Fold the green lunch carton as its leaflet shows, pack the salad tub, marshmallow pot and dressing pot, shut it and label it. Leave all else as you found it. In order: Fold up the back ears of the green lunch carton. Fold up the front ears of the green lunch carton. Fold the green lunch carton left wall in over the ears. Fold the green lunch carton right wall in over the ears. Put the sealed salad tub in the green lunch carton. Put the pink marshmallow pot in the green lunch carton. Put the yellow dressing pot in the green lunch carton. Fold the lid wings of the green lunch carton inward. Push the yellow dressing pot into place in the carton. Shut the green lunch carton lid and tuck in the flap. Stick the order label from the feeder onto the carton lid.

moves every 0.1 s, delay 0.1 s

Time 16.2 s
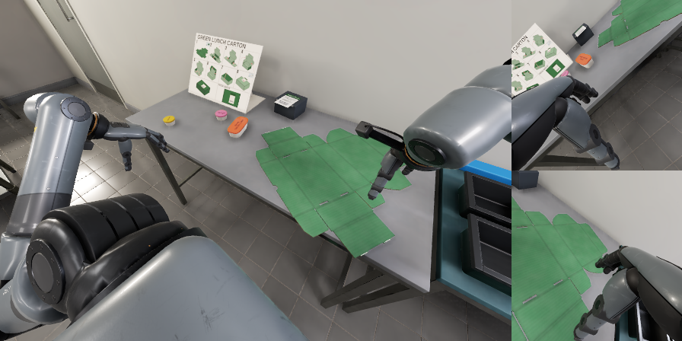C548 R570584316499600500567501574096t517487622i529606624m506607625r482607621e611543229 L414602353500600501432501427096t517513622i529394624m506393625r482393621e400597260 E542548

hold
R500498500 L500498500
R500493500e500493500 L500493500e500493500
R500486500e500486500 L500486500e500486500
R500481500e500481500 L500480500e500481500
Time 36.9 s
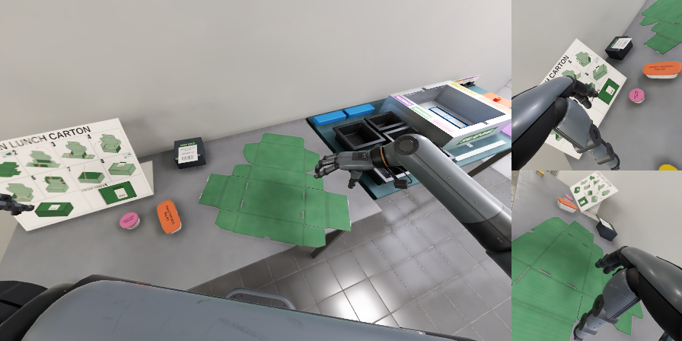C552 R564630339484599506407483533096t517487622i529606623m506607625r482607621e616586246 L359600286500600501485501401090t517513622i529394624m506419621r484409622e400596201 E508552

Lm500526460r502538448
hold
Lm500501492r500501487
Lr500500496
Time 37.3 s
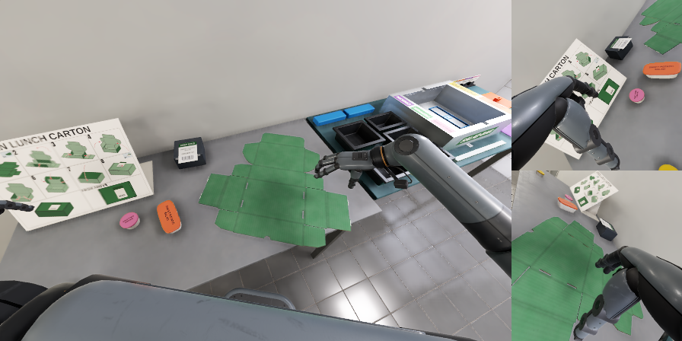C552 R564630339484599506407483533096t517487622i529606623m506607625r482607621e616586246 L359600286500600501485501401071t517513622i529395624m506456577r487460569e400596201 E508552

Lm500500499
Rm500487500r500495501
Rm500461491r502473499
Ri500499500m500443469r505441478
Rm500452455r504440453
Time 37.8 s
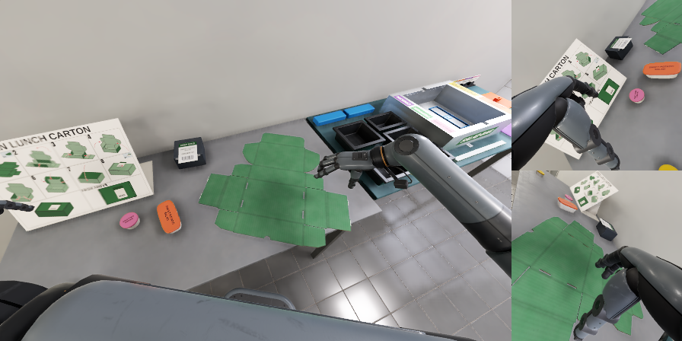C552 R564630339484599506407483533090t517487622i529606623m506581621r484590622e616586246 L359600286500600501485501401071t517513622i529395624m506456575r487460567e400596201 E508552

Rm500474460r502462448
hold
hold
Rm500500497r500500496
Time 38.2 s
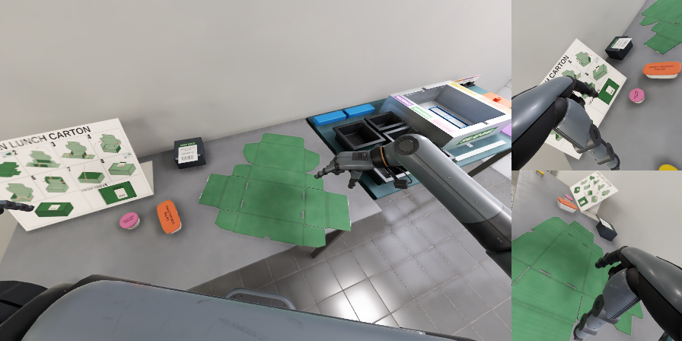C552 R564630339484599506407483533071t517487622i529605624m506544577r487540569e616586246 L359600286500600501485501401071t517513622i529395624m506456575r487460567e400596201 E508552

R501505504t500504501i499491501 L506502504500502500500t500496501i499509501
R503518515500500501500t500510502i499485502 L522508515501508499500t500490502i499515502
R505529524t500511502i499484498 L535513524501513499500t500489502i499516498
R506534527t500512500i499487492 L540515528501515499500t500489501i499513492
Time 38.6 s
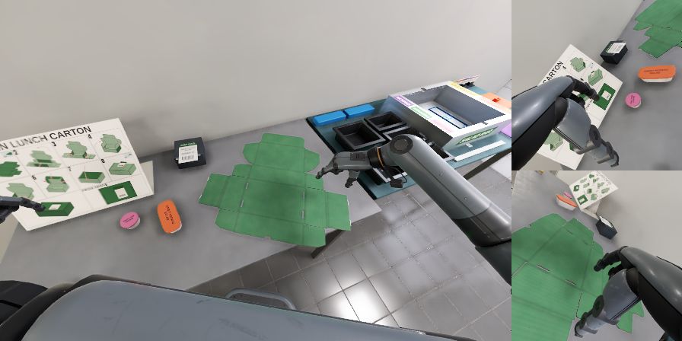C552 R565635344483598506407482533059t517493623i528594625m506544575r487540567e615588249 L365603290501600502477502403059t517507623i528406625m506456575r487460567e400597202 E508552

R506534527t500511495i499488486 L540515528501515498500t500490496i499512486
R505532526500500500500t500510492i499490487 L540514527501514498500t500490492i499510487
R504526521t500512485i500497493 L539514526501514498500t500489487i500503493
R502514511500500499500t500510490i500501500 L539514526501515498500t500489489i500499500
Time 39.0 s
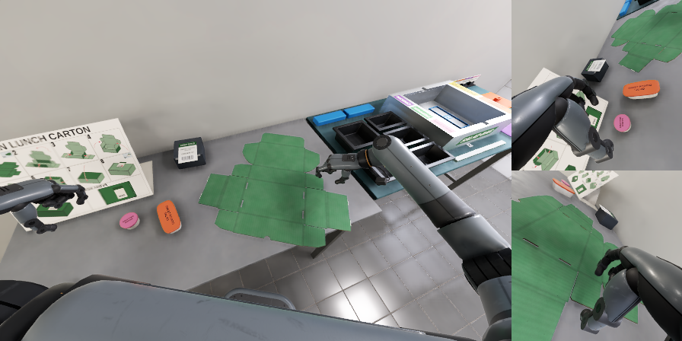C552 R567650355482598505407482532037t517508618i527578611m506544575r487540567e606593260 L383609302503600502457503410037t517493619i527422611m506456575r487460567e400600206 E508552

R501504503t500506500i500495498m500500499r500500499 L540515527502515498500t500494500i500505498m500500498r500500499
Rt500499499i500498499m500499500r500501500 L540514526502515498500t500500498i500502498m500500499r500499500
Rt500500499i500499500 L539514526502514498500t500500499i500501500m500500501r500499500
Rt501508494i500495498m500500498r500500498 L539514527501514498500t501492494i500505498m500500499r500500499
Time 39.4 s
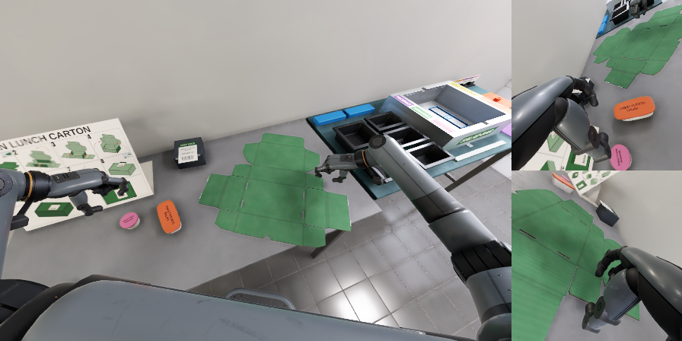C552 R567652357483598505407482532029t517514613i527575609m506544574r487540566e603594263 L401615314506600503437506422029t517486613i527425609m506456574r487459566e397602214 E508552

Rt500501496i500500499m500501500r500500501 L540514527501515499500t500499496i500499500m500500501r500501500
Rt500501499i500498498r500499500 L539514527502515499500t500500499i500503498
Rt499497499i500503500m500500502r500500501 L539515527502514498500t499503498i500497500r500500501
L539515527502514498500t500501499i500498500
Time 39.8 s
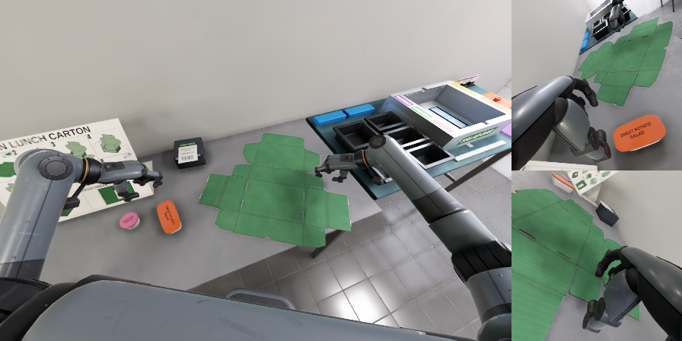C552 R567652357483598505407483532026t518517608i526574608m506544574r487540567e604594263 L419622325509600503422509439026t517484609i526426608m506456575r487460566e394604226 E508552

Rt500499499 L538515528501514498500
L536517530501513498500
L534518532502512498500
L533519532502512498500e512507541
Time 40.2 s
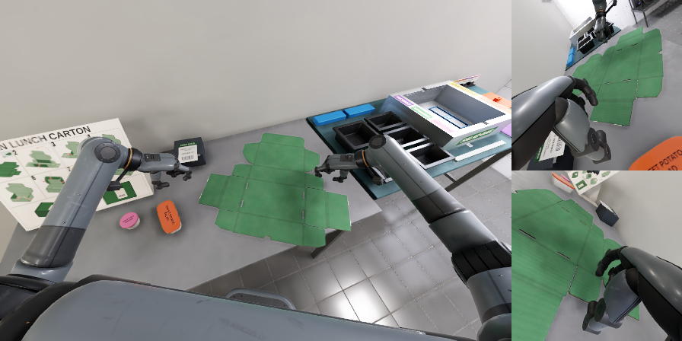C552 R567652357483598505407483532027t517516608i527576608m506544575r487540566e604594263 L435629338512599502411511456027t517484608i527424609m506456575r487460567e393606242 E508552

L533519532502512498500e515506542
L533518532501512498500e517504543
L533518533501512499500
L533519533502512499500
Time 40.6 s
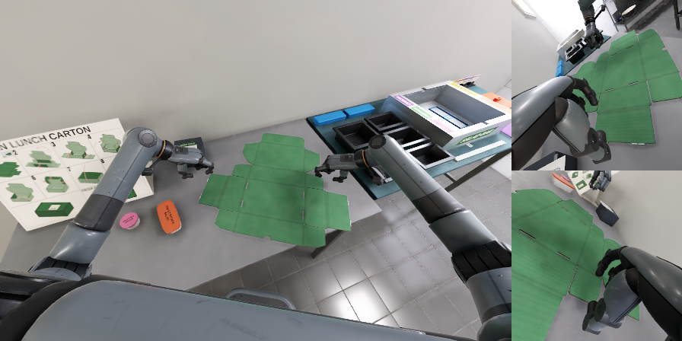C552 R567652357483598505407483532027t517516608i527576608m506544575r487540566e604594263 L450637352514599501404514474028t517484608i527424609m506456575r487460567e399608261 E508552

L533519532502512498500
L534518532502512498500
L533518532502512498500
L533519532502513498500
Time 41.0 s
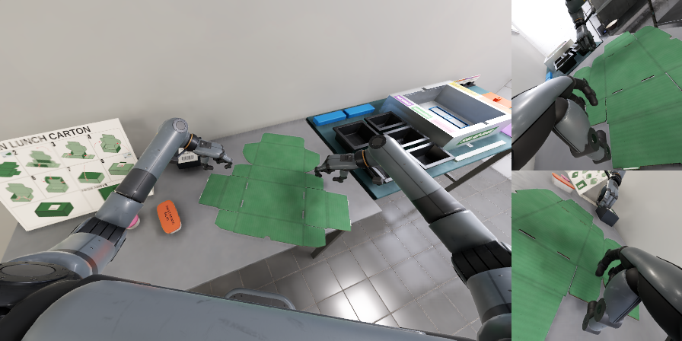C552 R567652357483598505407483532027t517516608i527576608m506544575r487540566e604594263 L465645367516599500402516493028t517484608i527424609m506456575r487460567e410607280 E508552

L528516527501511499500
L515508514501505500500
hold
hold
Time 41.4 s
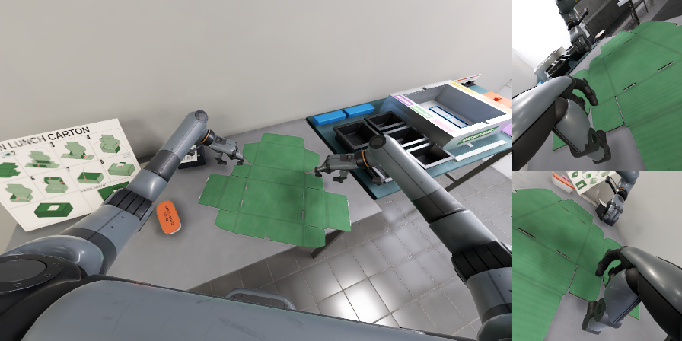C552 R567652356483598505407483533027t517516608i527576608m506544575r487540566e603594262 L474651376517598499402517506028t517484608i527424609m506456575r487460567e422601295 E508552

hold
hold
hold
R501501501
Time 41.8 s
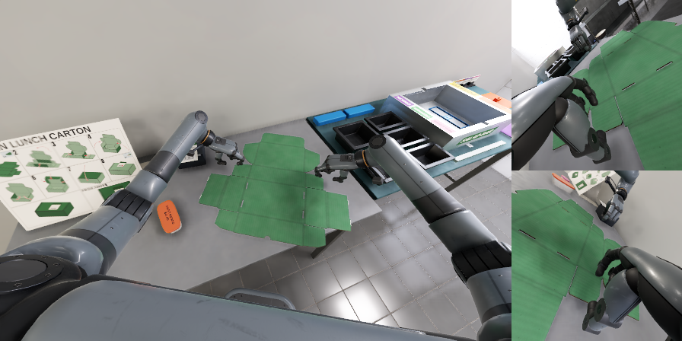C552 R567652357483598505407483532027t517516608i527576608m506544575r487540566e604594263 L474651376517598499402517506028t517484608i527424609m506456575r487460567e422601295 E508552

hold
hold
hold
hold
R499515498 L501515499
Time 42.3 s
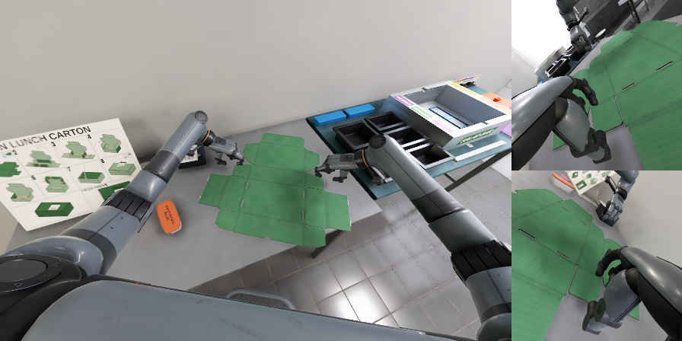C552 R567652357483598505407482532027t517516608i527576608m506544575r487540566e603594263 L474651376517598499402517506028t517484608i527424609m506456575r487460567e422601295 E508552

R498528497 L502529499
R499528497 L501529499
R500520499 L501520500
R500511499 L500510500
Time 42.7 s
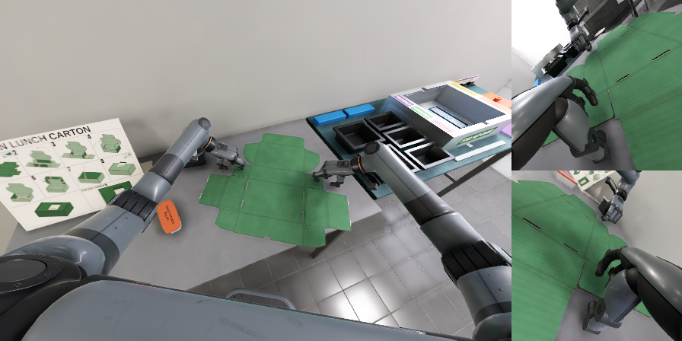C552 R567661356483598505407482532027t517516608i527576608m506544575r487540566e601596263 L475660375517598499402517506028t517484608i527424609m506456575r487460567e425602295 E508552

hold
L500506500
hold
L501506499
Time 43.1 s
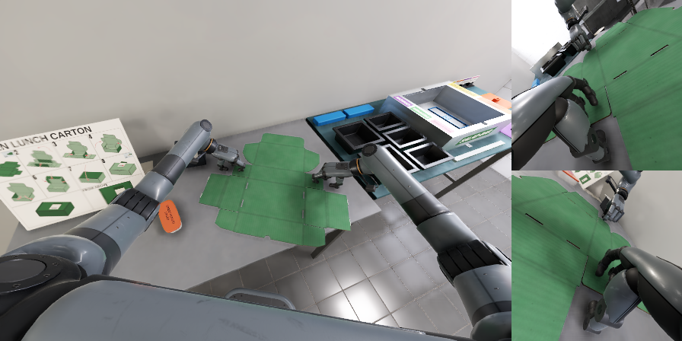C552 R567662357484599506407483532027t517517607i527576608m506544575r487540566e600597265 L475661377517599500402517506027t517483607i527424609m506456575r487460567e426602297 E508552

R495506501 L505505499
R491505502 L509504498t500501501
R488504502t500499501 L511503498
R489503502 L511503498
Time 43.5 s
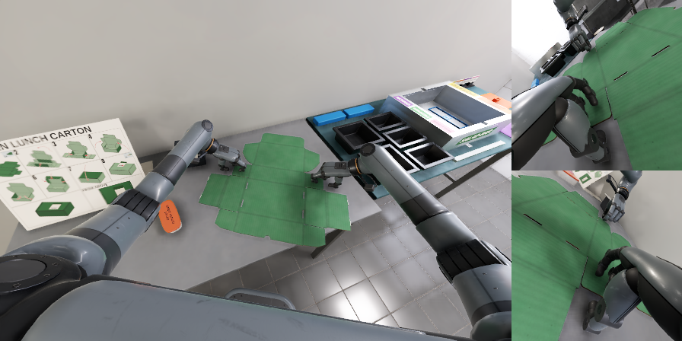C552 R566662357484599506407483532027t517516607i527576608m506544575r487540566e600597265 L476661376517599500402517506027t517484607i527424609m506456575r487460567e427602297 E508552

R489502501 L511502498
R489502501t501499501 L511501497
R493502501 L507501498
Rt501500501
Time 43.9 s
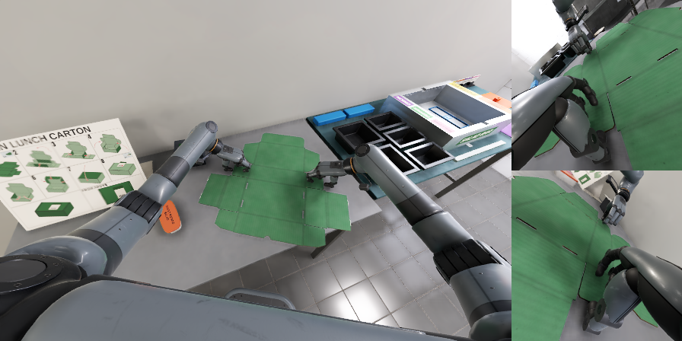C552 R561662357484599505407483532028t517516608i527576608m506544575r487540566e599598265 L481661375517599500402517506028t517484608i527424609m506456575r487460567e428603295 E508552

hold
hold
R498497500 L502496499
R498490500t500501500 L502490499t501499500
R496481501t500502499 L504482500
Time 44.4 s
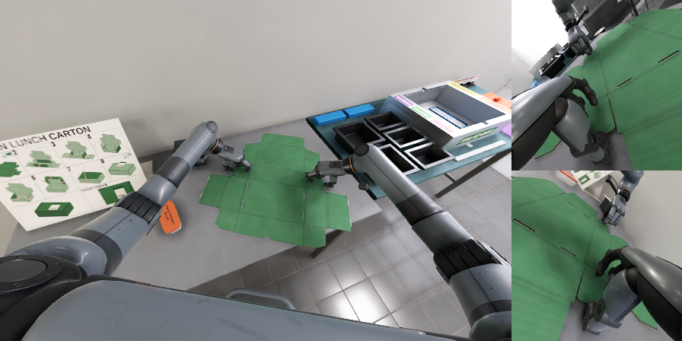C552 R561661357484599505407483533029t518515609i527576608m506544575r487540566e599598264 L481659374517599499402517506029t517485609i527424609m506456575r487460567e427603295 E508552

R493476500 L507476499t501498499
R488475501 L511474497
R488479502t501503499e505493502 L512478497t500497499
R500491500t501503499 L500491500t500497499
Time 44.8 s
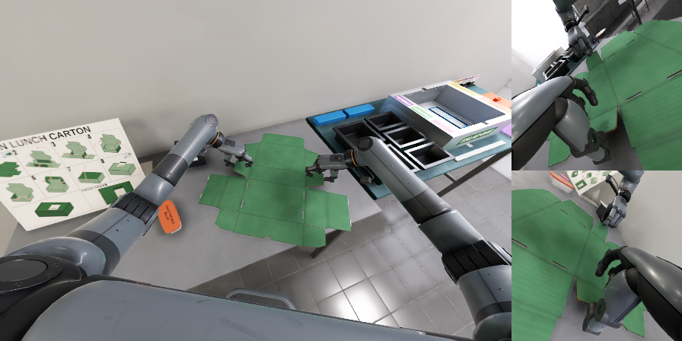C552 R558651358484599505407483532028t517515608i527576608m506544575r487540566e601596264 L484650374517599500402517506028t517485608i527424609m506456575r487460567e426603295 E508552

R515504497t501502499 L485505503
R520514496 L480515504t500500499
R514519498t500499500 L485520502t500501500
R506522500 L494521501
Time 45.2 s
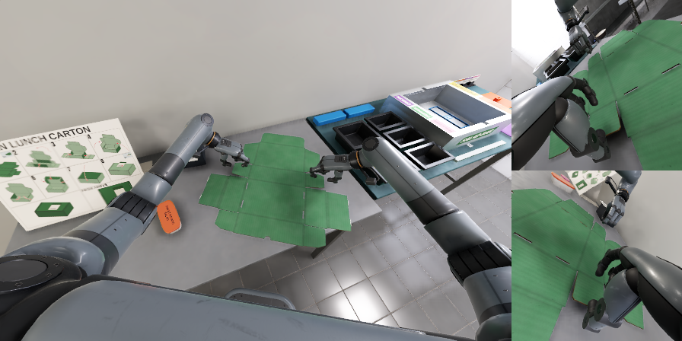C552 R563654357483598505407482532026t518518607i527576608m506544575r487540566e603595263 L478653375517598499402517505026t517483607i527424609m506456575r487460567e424603295 E508552

R499521501 L502520501
R489512503501500501500 L511512500500500499500
R483502504501500503500 L518502497500500497500
R481490503501500504500 L519490496500500496500
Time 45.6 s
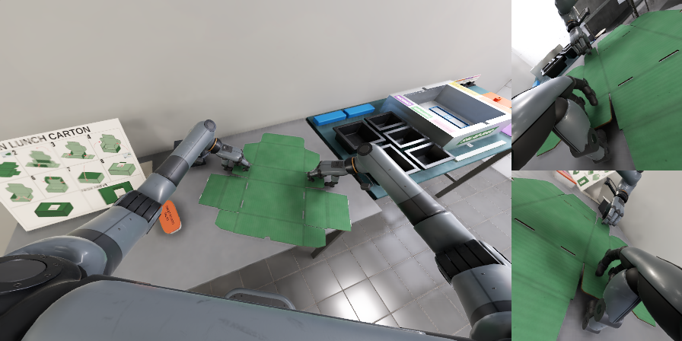C552 R561661357482598506407481532027t518517608i527576608m506544575r487540566e599597264 L481660375519598499402519506027t517483608i527424609m506456575r487460567e427603295 E508552

R483481503502500505500 L517482496500500495500
R483476503503500507500 L517476496500500493500
R481476503503500508500 L519475496499500491500
R477479504502500507500t499500500 L523479495499500492500
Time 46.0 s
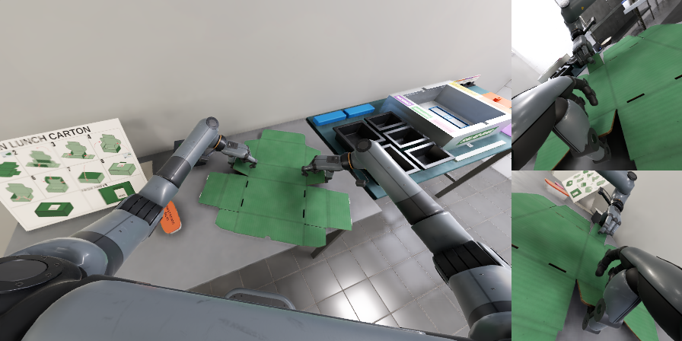C552 R553653359473596509409472532027t518516608i527576608m506544575r487540566e599598264 L489651373528596499404528506027t517484608i527424609m506456575r487460567e428605294 E508552

R472484506502500505500 L527485495500500494500
R469491507502500504500 L530492494500500496500
R469500506501500505500e489504507 L531499494500500496500
R469510505502500508500 L531509494499500492500
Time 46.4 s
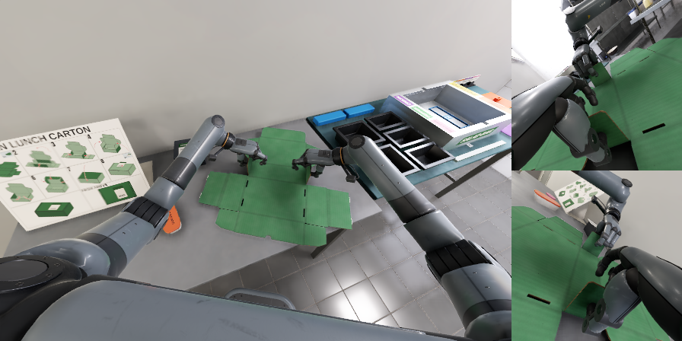C552 R542647362467594511412465531033t517511610i527576608m506545576r487541567e596599265 L500646371535594498406535506033t517488610i527424609m506455576r487459567e431606293 E508552

R474519504504500509500t501505497m500499499 L527519494499500489500t500495497m500501499
R485525503504500511500 L516524496500499488500
R492524502504500511500 L508528497499499489500m500501499
R496516501502501507500 L503519500499499492500t500499500m500501499
